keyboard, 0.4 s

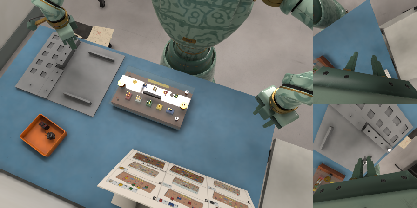R -324 721 549, 0 100 1, -51 -1 86, 12. L 332 708 248, 0 100 1, 47 1 -88, 40. Base. Camera 1671, -1 92 39, 100 1 0

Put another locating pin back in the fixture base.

R> d60 s67 q3 x12
